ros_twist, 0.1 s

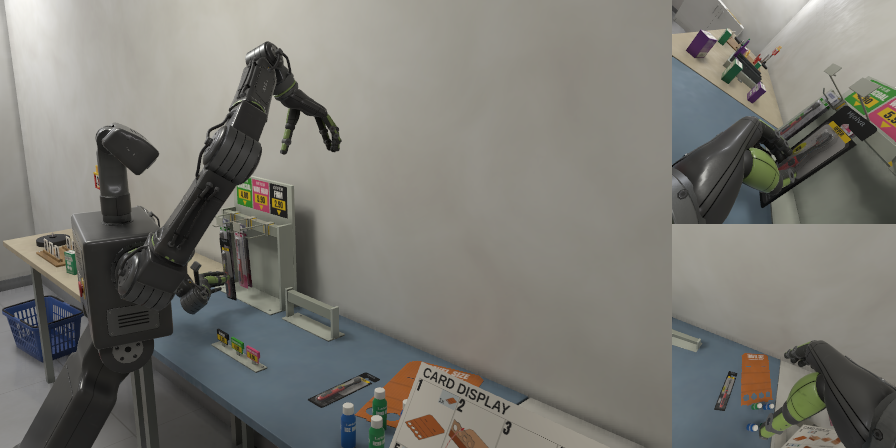R 440 -117 651, 0 0 -100, 100 0 0, 96, tips 15 -12 123, 21 106 124, 4 106 125, -13 107 122, -28 104 102. L 411 538 138, 93 36 -5, 36 -93 3, 16, tips 15 -28 124, 21 -59 126, 4 -59 125, -13 -55 122, -28 -55 110. Base. Camera -167 -1473 863, 43 86 -26, 89 -45 -1

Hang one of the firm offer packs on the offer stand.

right_twist: {linear: {x: 0.000, y: 0.000, z: 0.000}, angular: {x: 0.00, y: 0.00, z: 0.00}}
right_gripper: {position: 0.096}
right_thumb: {thumb_x: 0.000, thumb_y: 0.000, thumb_z: 0.000}
right_index: {index_x: 0.000, index_y: 0.000, index_z: 0.000}
right_middle: {middle_x: 0.000, middle_y: 0.000, middle_z: 0.000}
right_ring: {ring_x: 0.000, ring_y: 0.000, ring_z: 0.000}
right_little: {little_x: 0.000, little_y: 0.000, little_z: 0.000}
left_twist: {linear: {x: 0.096, y: 0.028, z: 0.033}, angular: {x: 0.34, y: -0.05, z: -0.27}}
left_gripper: {position: 0.001}
left_thumb: {thumb_x: 0.000, thumb_y: 0.000, thumb_z: 0.000}
left_index: {index_x: 0.000, index_y: 0.000, index_z: 0.000}
left_middle: {middle_x: 0.000, middle_y: 0.000, middle_z: 0.000}
left_ring: {ring_x: 0.000, ring_y: 0.000, ring_z: 0.000}
left_little: {little_x: 0.000, little_y: 0.000, little_z: 0.000}
cmd_vel: {linear: {x: 0.000, y: 0.000}, angular: {z: 0.00}}
